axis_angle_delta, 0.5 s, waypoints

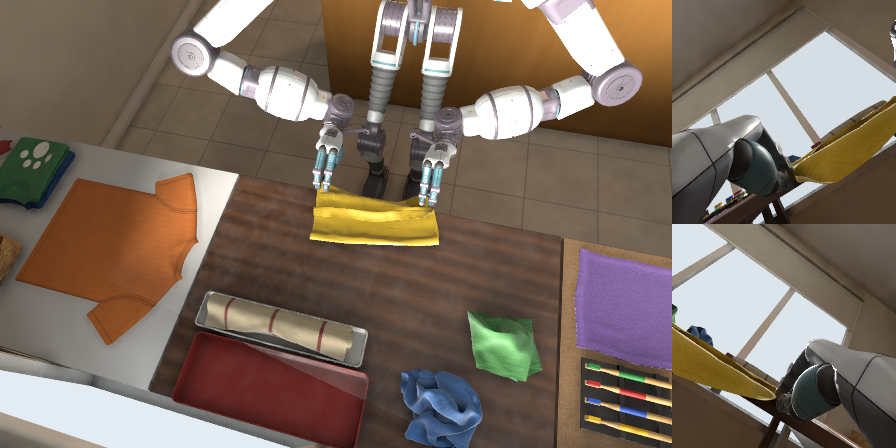R 509 -146 787, 85 -1 -53, 53 1 85, 0, tips 21 53 153, 30 68 155, 6 67 154. L 491 142 784, 85 1 -53, -53 0 -85, 0, tips 21 -49 155, 31 -63 155, 6 -60 154. Base. Camera 1101 118 1812, -42 -17 -89, -26 96 -7

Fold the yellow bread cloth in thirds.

right position: 0.0 0.0 -0.2; rotation: -0.05 1.00 0.07 0.3; thumb: 0.4 2.7 -1.2; index: -0.1 -2.1 -0.9; middle: 0.0 -0.9 -0.4
left position: 0.0 0.0 0.0; thumb: 0.4 -3.4 -1.5; index: -0.3 2.3 -1.0; middle: 0.1 0.9 -0.5
base: 0.0 0.0 0.0
